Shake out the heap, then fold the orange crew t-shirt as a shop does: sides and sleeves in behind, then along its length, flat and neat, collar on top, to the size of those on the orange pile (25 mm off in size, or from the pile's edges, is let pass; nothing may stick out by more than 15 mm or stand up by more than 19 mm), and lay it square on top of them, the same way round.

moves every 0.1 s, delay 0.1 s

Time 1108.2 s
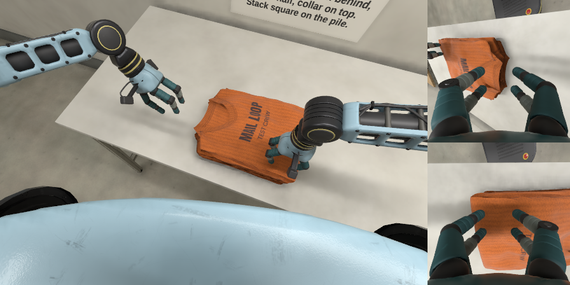C567 R554631295500600501406500535044t518470631i519530631m481530631r481470631e621552267 L470618331547587483419550531044t518530631i519470631m481470631r481530631e392554287 E506566

R511465500
hold
hold
hold
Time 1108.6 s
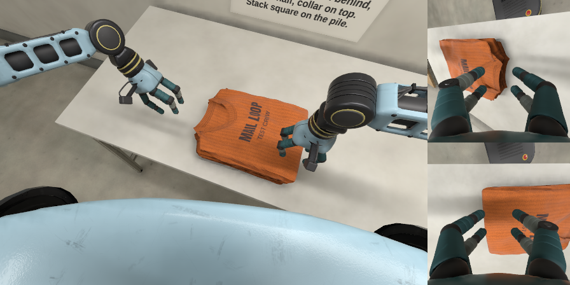C567 R557618295500600500406500535044t518470631i519530631m481530631r481470631e624547261 L470618331547587482419550531044t518530631i519470631m481470631r481530631e392554287 E506566

hold
hold
hold
hold
R501500499
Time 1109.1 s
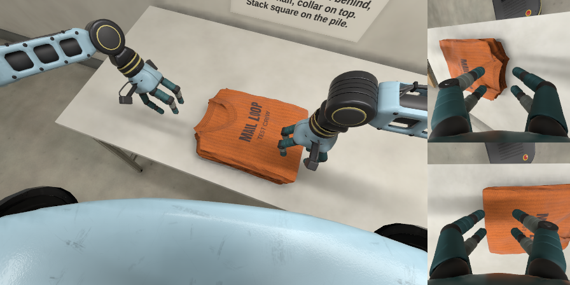C567 R557618295500600500406500535044t518470631i519530631m481530631r481470631e624547261 L470618331547587482419550531044t518530631i519470631m481470631r481530631e392554287 E506566

hold
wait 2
R497508499t501506500i500494500m500494500r500505501
R495516500t501512500i500488500m500488500r500511501e496503509
R493523501r500512500e493506513
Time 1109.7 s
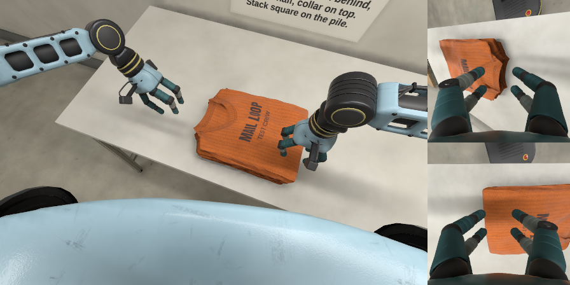C567 R557619296500600500406500535038t519473631i519528631m481528631r481472631e624548261 L470618331547587482419550531044t518530631i519470631m481470631r481530631e392554287 E506566

R492525501t500506498i500491498m500492498r500509498e494506513
R492526501t500502500i500497500m500497500r500504500
R492526501t500507498i500491497m500491497r500509497
R492525501t500499501i500501501m500501501r500499501
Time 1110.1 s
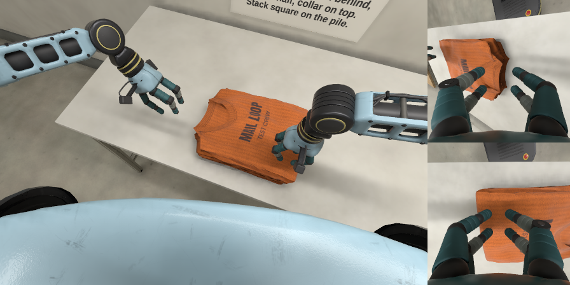C567 R554627296500600500406500535020t519481631i519518631m481518630r481482631e621550265 L470618331547587482419550531044t518530631i519470631m481470631r481530631e392554287 E506566

R492526501t500505498i500491497m500492497r500509497
R494527500t500497501i500503501m500503501r500497501
R497529500i500503501m500503501
R499529499
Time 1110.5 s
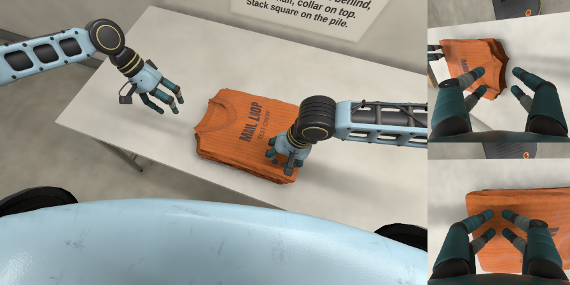C567 R552637297500600500406500535014t519484630i519514630m481514629r481486630e618554270 L470618331547587482419550531044t518530631i519470631m481470631r481530631e392554287 E506566

R501527498
R500520499
R500512499
R500506499500500501500
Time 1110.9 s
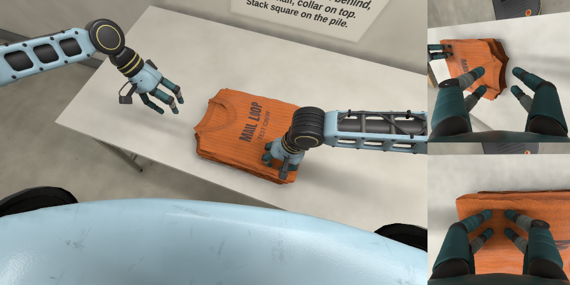C567 R552645297500600500406500535019t519482631i519517631m481517630r481483630e617558271 L470618331547587482419550531044t518530631i519470631m481470631r481530631e392554287 E506566

Rm500501501r500499501
R501504499i500502501
Rt499500500m500502502
Ri500503501
R501502498m500503502r500499501
R501494498
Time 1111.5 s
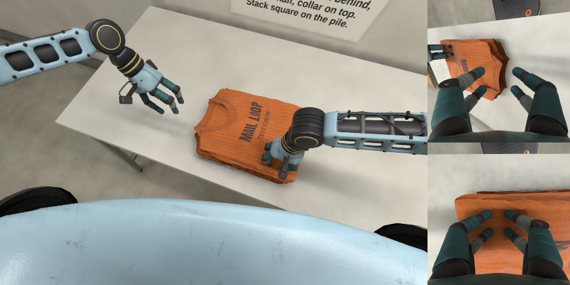C567 R552645297500600500406499535018t518482631i519516631m481516631r481482631e617558271 L470618331547587482419550531044t518530631i519470631m481470631r481530631e392554287 E506566

R501485499i500504501
R501475499m500503501
R497470500i500501500e502485501
R485476505t501500500i500499500m500500499
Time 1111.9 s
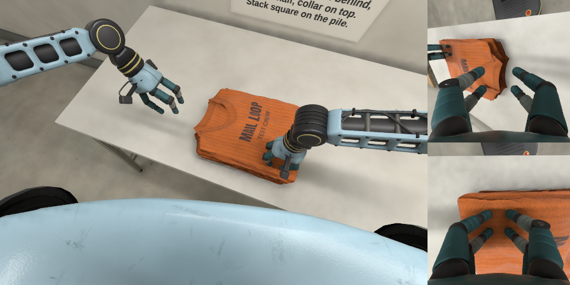C567 R552641297499600500406499535021t518482631i519519631m481519632r481482631e617556270 L470618331547587482419550530044t518530631i519470631m481470631r481530631e392554287 E506566

R470487511
R458495517m500499499
R453499519
R452499520
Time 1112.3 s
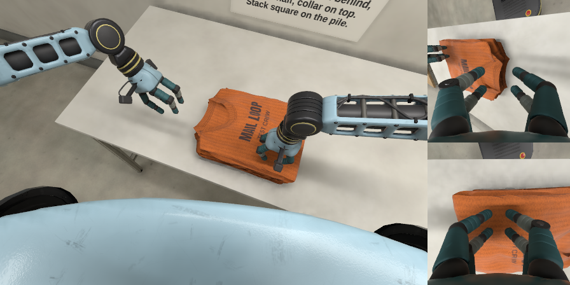C567 R544635300500600500406500535020t519482631i519519631m481518631r481482632e613555277 L470618331547587482419550531044t518530631i519470631m481470631r481530631e392554287 E506566

R454501517
R468509511
R482518505
R495517501
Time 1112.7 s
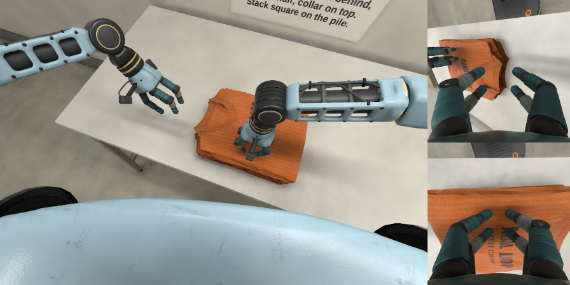C567 R530636306500600499406500535020t519482631i519518631m481518631r481482632e600558287 L470618331547587482419550531044t518530631i519470631m481470631r481530631e392554286 E506566

hold
hold
R501501499
hold
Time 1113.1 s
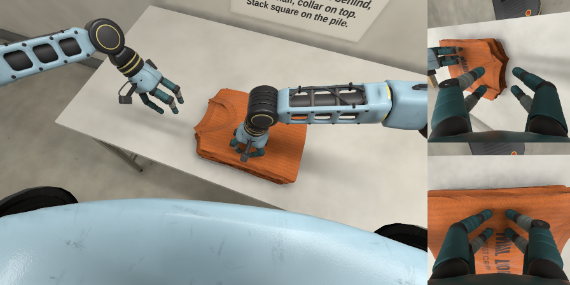C567 R528640307500600500406500535020t519482631i519518631m481518631r481482632e598560288 L470618331547587482419550531044t518530631i519470631m481470631r481530631e392554286 E506566

hold
hold
R500508499e496501502
R500516499
R500517499
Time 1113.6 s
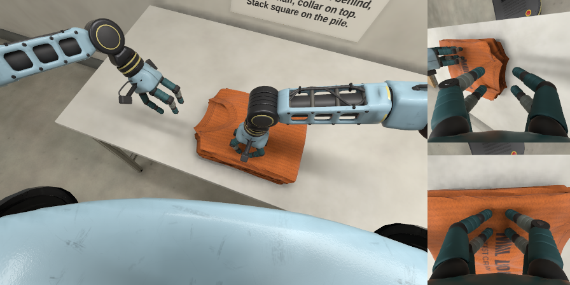C567 R528641307500600500406500535020t519482631i519518631m481518631r481482632e598560288 L470618331547587482419550531044t518530631i519470631m481470631r481530631e392554287 E506566

R501513499
Rr500500499
hold
hold
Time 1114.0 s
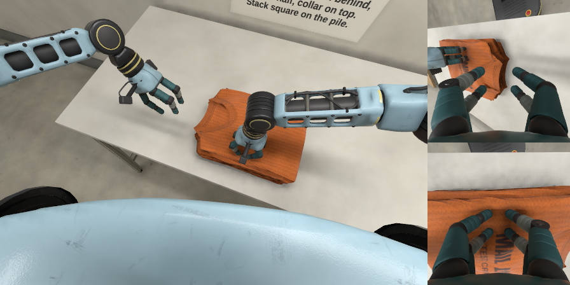C567 R528645307500600500406500535019t519482631i519518631m481518631r481482631e597562288 L470618331547587482419550531044t518530631i519470631m481470631r481530631e392554287 E506566

Rt499499501m500500501r500500501
hold
R501503499
R501495499m500501501
R501485499
